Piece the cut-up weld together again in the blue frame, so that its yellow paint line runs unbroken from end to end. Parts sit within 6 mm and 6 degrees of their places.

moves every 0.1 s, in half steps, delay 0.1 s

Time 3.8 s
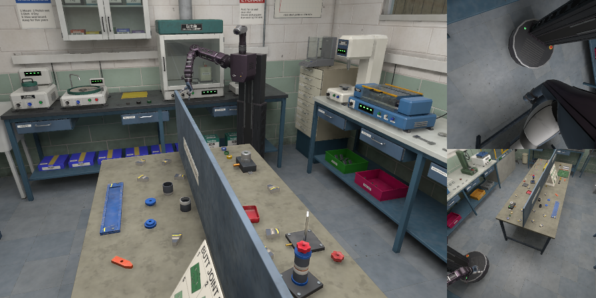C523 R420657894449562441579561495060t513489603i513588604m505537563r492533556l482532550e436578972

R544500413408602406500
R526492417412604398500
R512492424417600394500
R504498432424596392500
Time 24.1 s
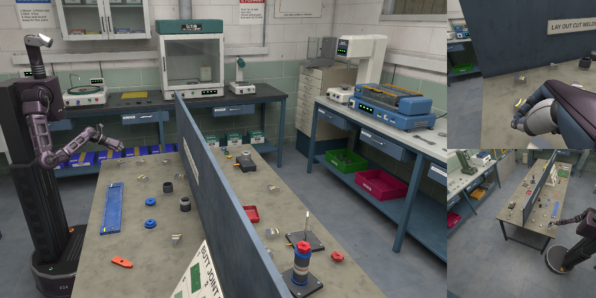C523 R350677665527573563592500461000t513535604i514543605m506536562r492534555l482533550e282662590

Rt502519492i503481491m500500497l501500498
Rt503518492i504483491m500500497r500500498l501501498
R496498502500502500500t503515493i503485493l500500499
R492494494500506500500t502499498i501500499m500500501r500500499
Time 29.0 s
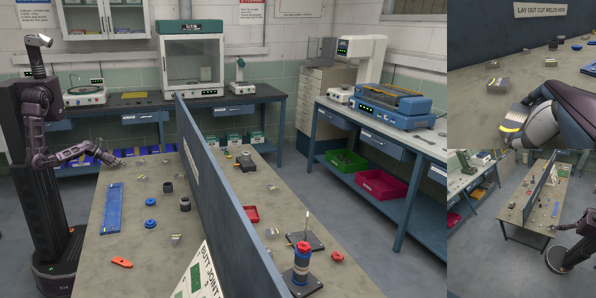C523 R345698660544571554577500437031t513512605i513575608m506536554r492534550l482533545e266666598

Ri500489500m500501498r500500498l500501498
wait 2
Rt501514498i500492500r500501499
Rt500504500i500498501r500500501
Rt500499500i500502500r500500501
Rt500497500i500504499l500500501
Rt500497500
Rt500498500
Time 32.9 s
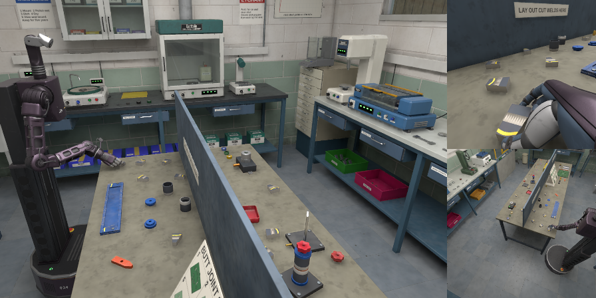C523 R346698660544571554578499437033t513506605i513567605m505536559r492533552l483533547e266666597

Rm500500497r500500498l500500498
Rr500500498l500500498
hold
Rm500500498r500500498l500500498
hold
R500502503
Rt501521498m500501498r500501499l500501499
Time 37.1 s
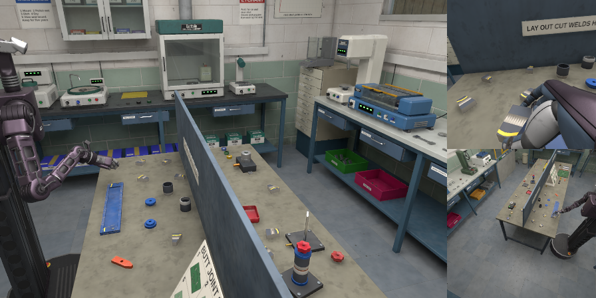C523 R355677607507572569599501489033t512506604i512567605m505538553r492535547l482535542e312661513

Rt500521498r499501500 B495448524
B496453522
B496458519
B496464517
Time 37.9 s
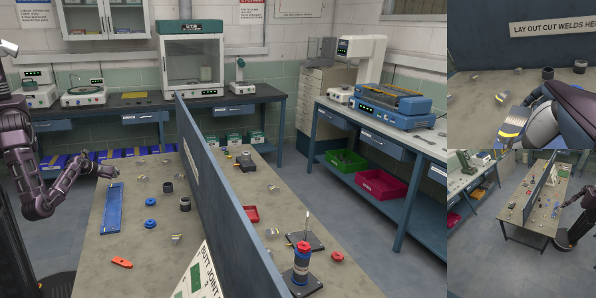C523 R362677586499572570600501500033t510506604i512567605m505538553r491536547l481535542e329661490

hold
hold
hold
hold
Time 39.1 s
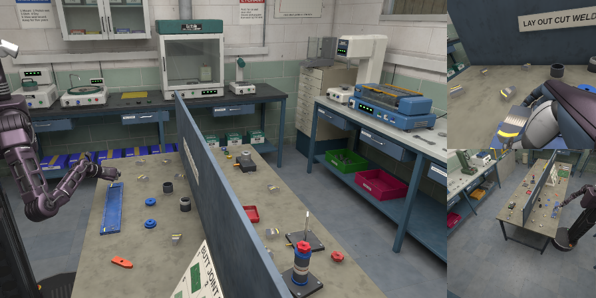C523 R363681586483570570598506519033t511506604i512567605m505538553r491536547l481535542e337656484

R500544500502490504500t503522498
R499536502
R497526500
R499516502
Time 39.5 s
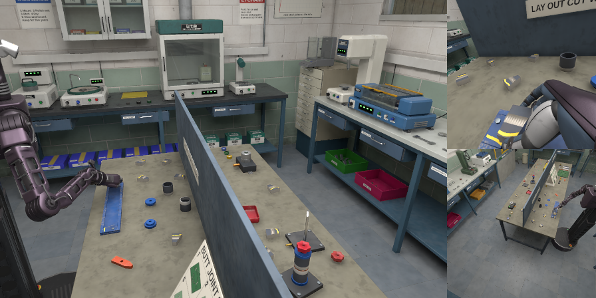C523 R363690586476568569596508525033t511506605i512567605m505538553r491536547l481535542e337656483

R499510502
hold
hold
hold
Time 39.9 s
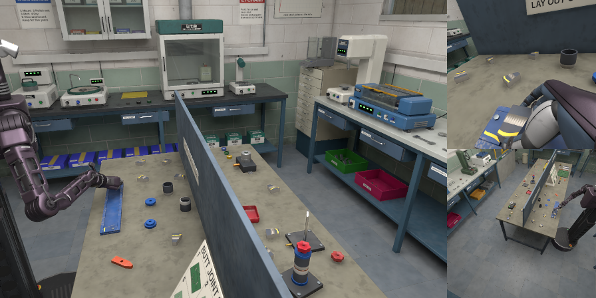C523 R363692586476568569596508525033t511506605i512567605m505538553r491536547l481535542e336656484

R497500500
R497506500498498499500
R496510502500498497500
R498510503
R498508503
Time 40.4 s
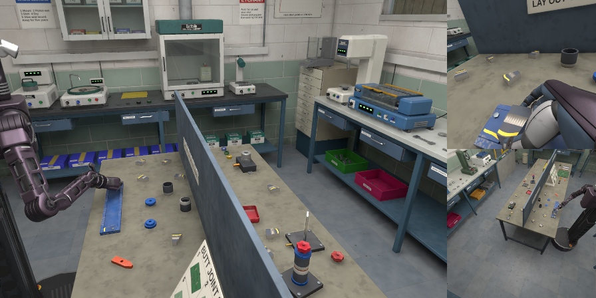C523 R362693586476569569596507526033t512506605i512567605m505538553r491536547l481535542e335657484

R500506503
hold
R500500503501500496500
R498502503503500490500
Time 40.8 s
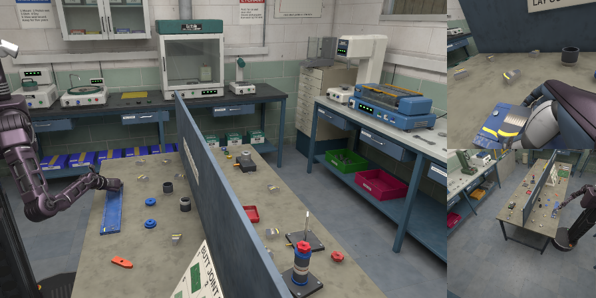C523 R362694586477569569596507526033t512506605i512567605m505538553r491536547l481535542e335657484

R495504504502500487500e486506499
R495504504502500491500
R496504502501500496500
R499504502
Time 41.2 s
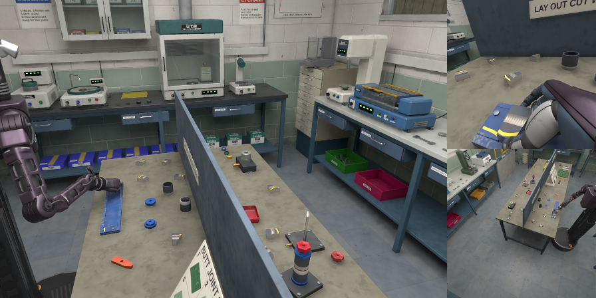C523 R362695587481569570597500526033t512506605i512567605m505538553r491536547l481535542e332658485

R499504502
hold
hold
Rt501515499i502486498
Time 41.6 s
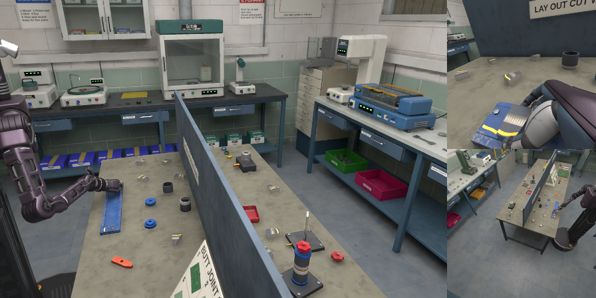C523 R362696587482569570597499526035t512505605i512568605m505538553r491536547l481535542e332658485

Rt500504500i501496500
Rt500499500i500501500
Rt500497500i500503500
Rt500496500i500504500
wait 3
R499498502t500496500i500507500m500499503r500500501l500499502
R499486502t500498500m500499506r501497503
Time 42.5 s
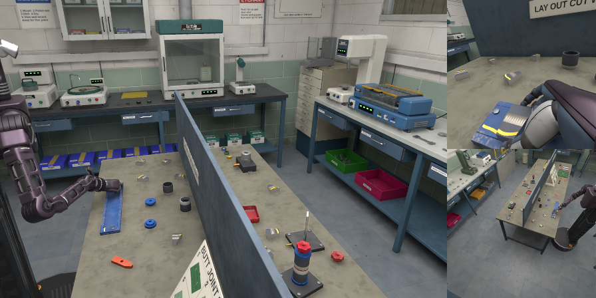C523 R362696587482569570597499526041t512501605i512572605m505538553r491536547l481535542e332658485

R501474498m500499506r500498505l501498505
R511462488500508500500m500500505r500499503l500499503
R523458473500516500500m500500504r500500502l501498503
R536460452500526500500i501501500r500500502l501499502
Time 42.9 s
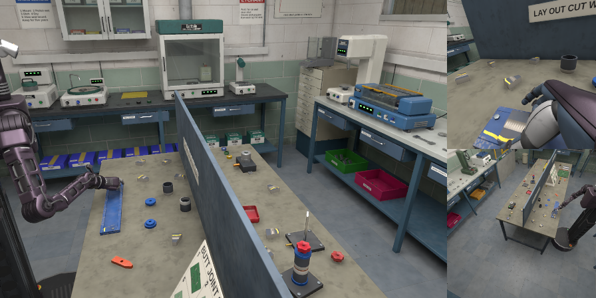C523 R363690585484569571597500523046t512499605i512578605m505536560r491534551l482533547e333657482

R547468438500534500500l501499502
R555474431500538500500m500500501r500500502e477490467
R556480432500540500500r500500502l500500501e479490474
R556486432501540498500l500500501e479492479
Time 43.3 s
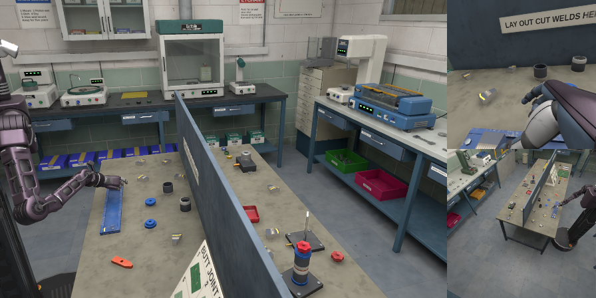C523 R374684572500569573600500500046t512499605i513579605m505536562r492534554l482532549e329655476

R556488432500540497500r500500502
R555492434498538499500
R555492434500540500500l500501501
R555494434500540500500e488502496
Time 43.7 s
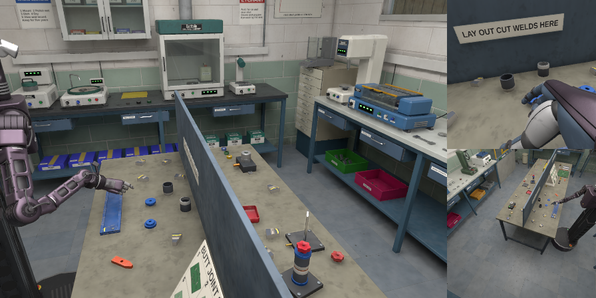C523 R386681558520569570596499473046t512499605i513579605m505536562r492534555l482532549e325654473

R555496434500540500500e494502498
R555496434500538500500e496502502
R555498434500538500500e497506508
R555500434498540499500e502508511
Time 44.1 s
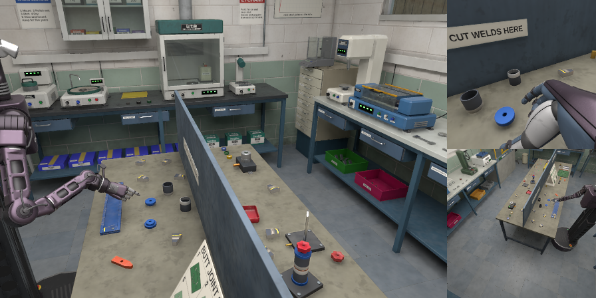C523 R398680544538568562585500448046t512499605i513579605m505536562r492534556l482533550e324655473

R557500435498540499500e505508516
R557500435500540500500e508508519
R557502435500540500500e514508521
R557504435500540500500
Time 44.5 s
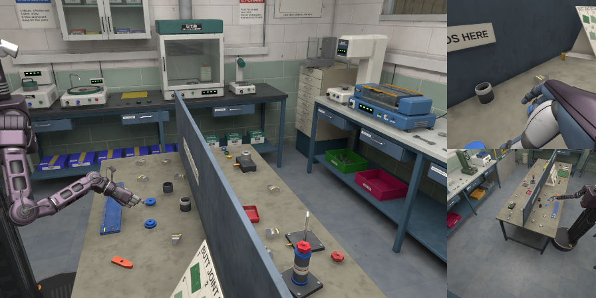C523 R410681530554568549568500426046t512499605i513579605m505536562r492534556l482533550e325656477

R557504435500540500500
R557504435500538500500
R557506435498540499500e534504528
R557508435498540499500
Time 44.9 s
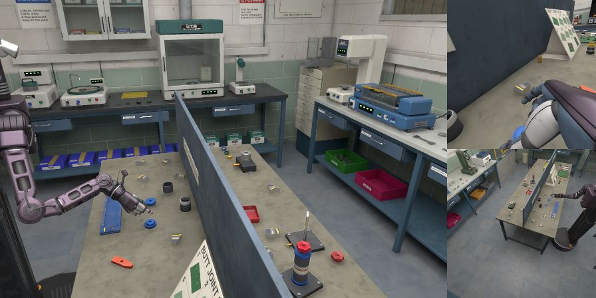C523 R423682516565568533545500411046t512499605i513579605m505536562r492534556l482533550e330658482

R557510435500540500500
R557514435500538500500
R556518437500538500500
R552524441500536500500e552488537
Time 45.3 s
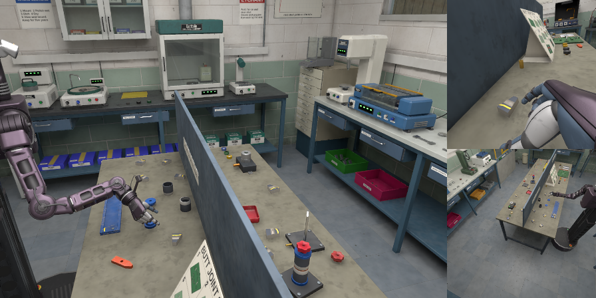C523 R435684502572568515520500402046t512499605i513579605m505536562r492534556l482533550e339658490

R545526451498530499500
R531528466498520499500
R516526482500512500500
R505516494
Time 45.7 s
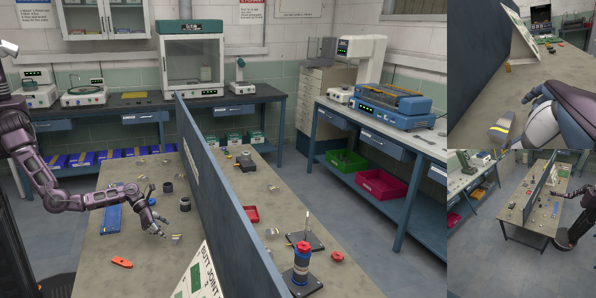C523 R443690492573568501501500400046t512499605i513579605m505536562r492534556l482533550e347655496

hold
hold
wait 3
R499496502
hold
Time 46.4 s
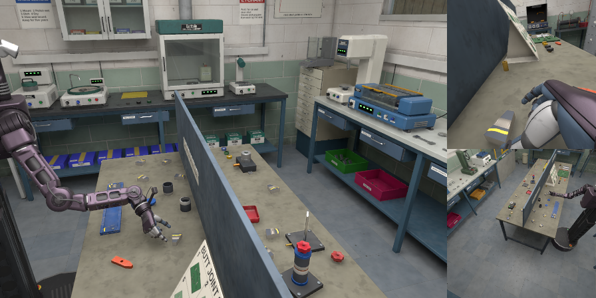C523 R444692492573568500500500400046t512499605i513579605m505536562r492534556l482533550e347655496

hold
hold
R508508499
R518518499
R526524499
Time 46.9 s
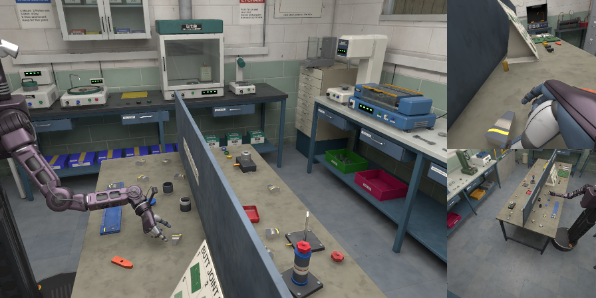C523 R445692491573568500500500400046t512499605i513579605m505536562r492534556l482533550e349655498

R526522502t500503500i500497500
R522518501t500505501i500494501r500500499l500500499
R514512501t500503500i500497500r500500499l500499500
R507506500t500506500i500493500l500500499
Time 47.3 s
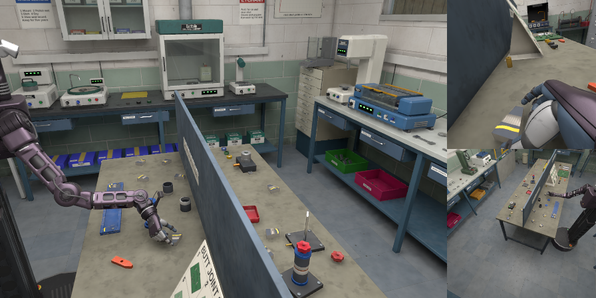C523 R450697491573568500500500400041t513502605i513576606m505536562r492534555l482533550e354652502

Rt500500499i500501499r500500501l501500500
Ri500502500r500500501
Rt500502500i500495500
Rt500504500i500494500
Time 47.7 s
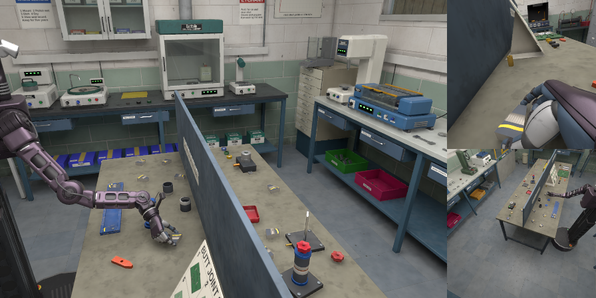C523 R451698491573568500500500400039t513504604i513575605m505536562r492534556l483533550e354652502

Rt500505500i500495500
Rt500499500
Rt500507500i500493500m500500499r500500499
Rt501514499i501484498m500500497r500500497l500500498
Rt501521498i501480497
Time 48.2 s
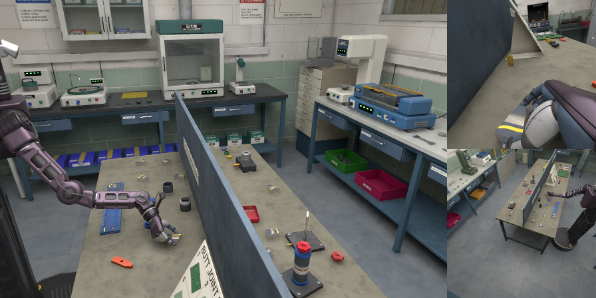C523 R451698491573568500500500400033t512507604i513568605m505536560r492534554l483533549e354652502

Ri502481497m500500497
Rt501522497i502479496m500500497r500500498l500500498
Rr500500498
Rm500500497r500500498l500500498
Rr500500498l500500498
R497492500
R499480502m500500498r500500498l500501498
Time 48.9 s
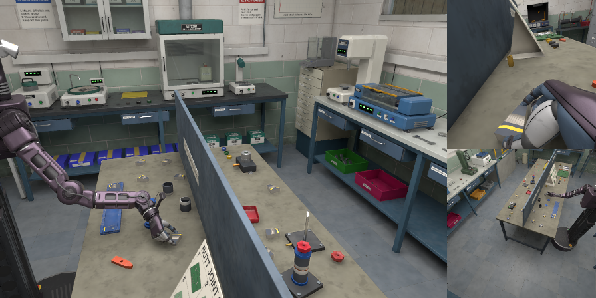C523 R451698491573568500500500400032t512508605i512568605m505536556r492533551l482533546e354652502

R494464505500498500500
R482450517500492500500
R464446531500480500500m500501499r500501498l500501499
R445450549500468500500e443520442
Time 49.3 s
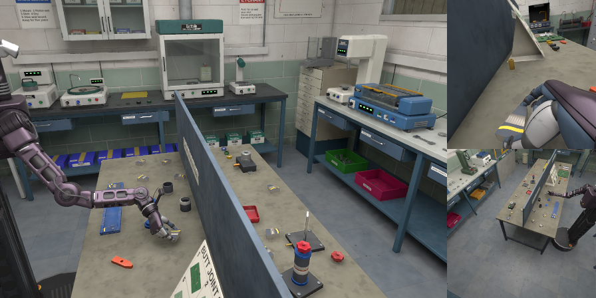C523 R449690493573568503504500400032t511508604i512568605m506536554r492533549l482534544e349654497

R434460560500462500500e439516438
R432468566503458500500e441510442
R431476568503458500500t503521497m500501499r500501499l500500499e446506449
R434480568503458500500e451500453
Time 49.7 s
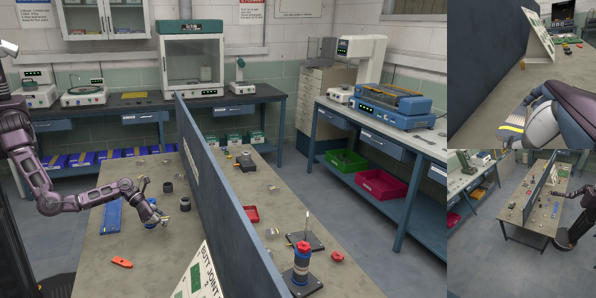C523 R436683506570568522530501404032t511508604i512568605m505537553r492534548l482535543e337657486

R434486568502458501500e458496456
R435488566502458501500e463492459
R434490568502458501500e467490460
R434492568502458501500e473486462
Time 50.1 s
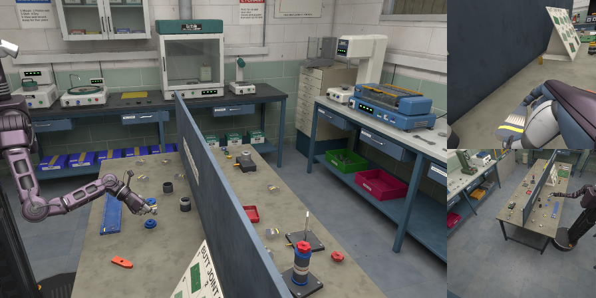C523 R423680519560568542555502417033t512508604i512568605m505538553r492535547l482535542e330656478

R434494568502458501500e478486466
R435496566502458501500e483484470
R436496567502458501500e489484472
R435498569503458502500e495484476
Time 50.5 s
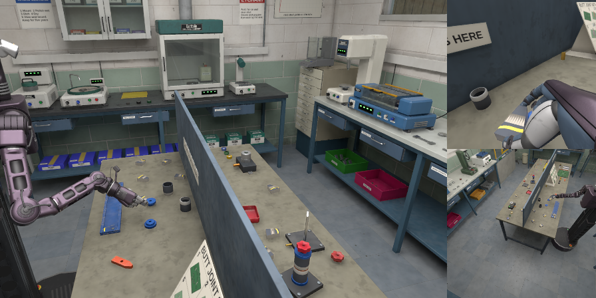C523 R409679533545568557577503436033t512508604i512568605m505538553r492535547l482535542e326653472

R436500567503458502500e500486480
R435502569502458501500e505486484
R435502569500458503500e508488489
R435502569500458503500e513490492
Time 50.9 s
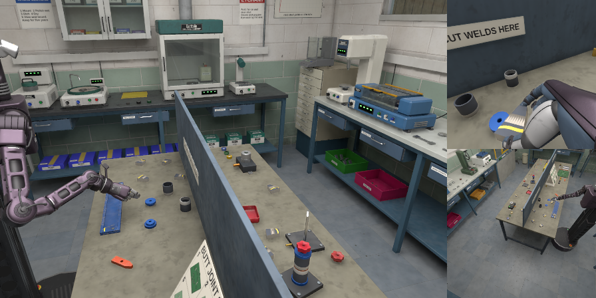C523 R395679547526568568592505461033t512508604i512568605m505538553r492535547l482535542e326651469

R438504568500458503500e517492498
R438508568502458501500e520494503
R438510568502458501500e524496508
R435514569500458503500e528500513
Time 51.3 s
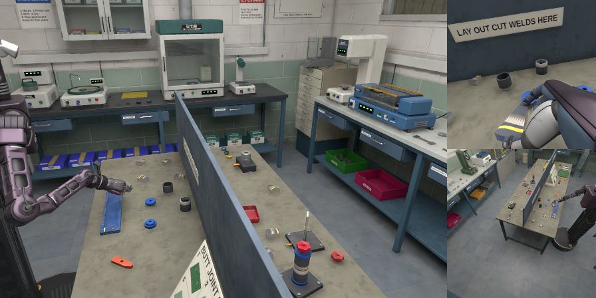C523 R382681561504568573599506489033t512508604i512568605m505538553r492535547l482535542e330650470

R439518567500460503500e528502519
R442522567500460503500
R449528557499466502500
R462536544499474502500
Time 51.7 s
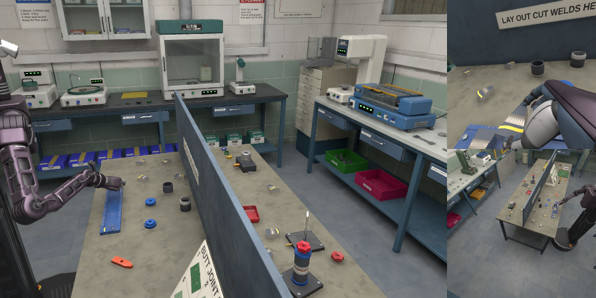C523 R369685574482568571598508517033t512508604i512568605m505538553r492535547l482535542e335652475

R478536526500484500500
R492530511
R498520503
R499512502
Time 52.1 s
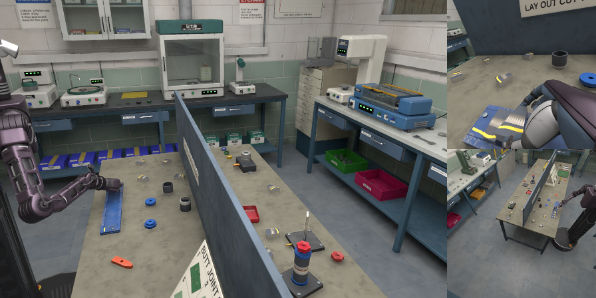C523 R364692579476568569596508526033t512508604i512568605m505538553r492535547l482535542e335653478

R499506502
hold
hold
hold
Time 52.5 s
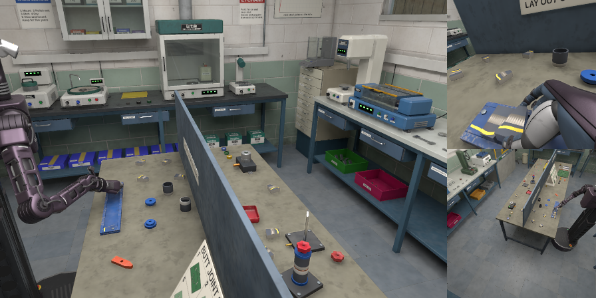C523 R364693579476568569596508526033t512508604i512568605m505538553r492535547l482535542e334654478

R499500502502500501500t501521497r499501500
R496502502503500502500
R496504502
R496506502503500500500
R499504502
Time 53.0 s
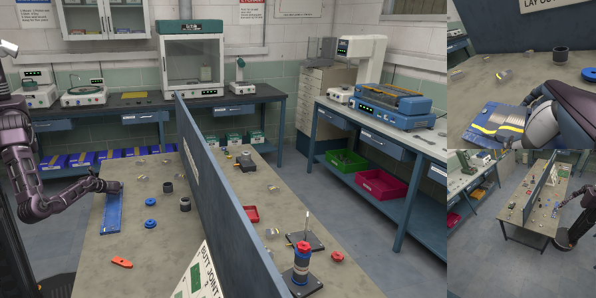C523 R364694579475567570596508526033t511508604i512568605m505538553r491536547l481535542e333654478

R500502503
R500502503501500496500
R498502503502500491500
R496504502501500488500
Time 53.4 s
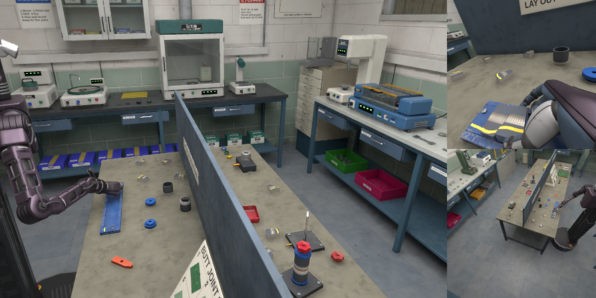C523 R364694579477567571596505527033t511508604i512568605m505538553r491536547l481535542e332655478

R495504504502500491500
R496504502502500494500
R498504503
R499504502
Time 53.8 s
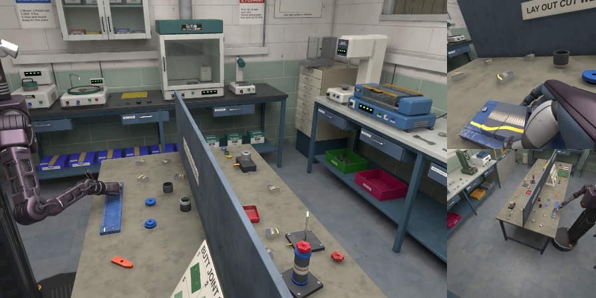C523 R364695579480567572596500527033t511508604i512568605m505538553r491536547l481535542e329656479

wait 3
Rt501511499i501489499
Rt499500500i499500500
Rt500498500i500502500
Rt500496500i500504500
Rt500496500i500504500
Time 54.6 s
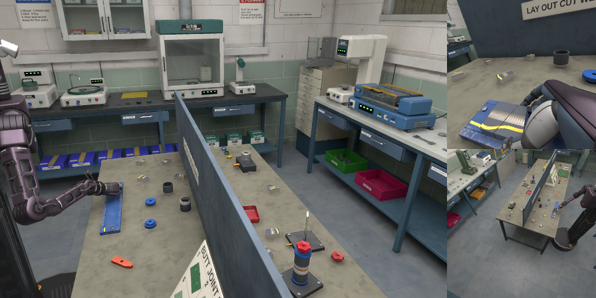C523 R364696579480567572596500527037t512505604i512571605m505538553r491536547l481535542e329656479

Ri500503500
Rt500499500i500503500m500499504r500498502l500500502
Rt500501500m500498506r500498505l500499502
R500494503t500497500i500506500m500499507r500499504l501498505
R500482503m500499506r500500503l500499503
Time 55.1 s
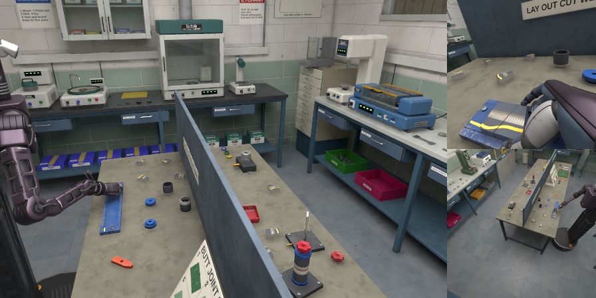C523 R364696579480567572596500527040t512503604i512575605m505537557r491534550l481534544e329656479

R500466500m500500504r500500502l501498503
R500452497500502500500t501499500l501499502
R505440484500510500500i501500500r500500502l501499502e509484479
R514432465497520500500m500500501
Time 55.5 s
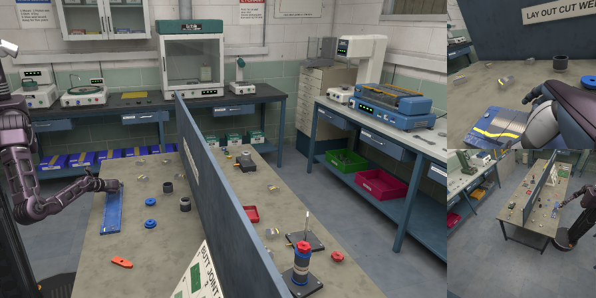C523 R364688579481567572597500525046t512499604i512579605m505536562r491534553l482532548e331654476

R519438449497526500500r500500502l500500501
R520454440498530499500
R520472440498532499500r500500502
R521488446498530499500l500501501
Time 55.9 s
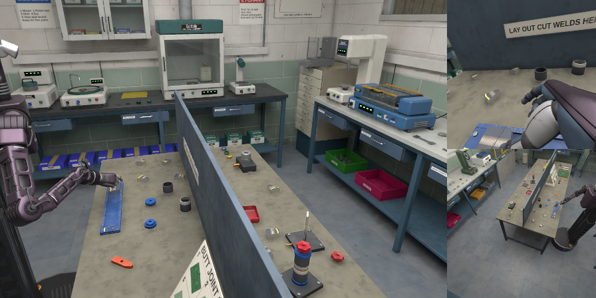C523 R368677568495568573600500507046t513499604i513579605m505536562r491534555l482532549e326651469

R517498455500524500500
R511506468500518500500
R508508483
R505506494498506499500
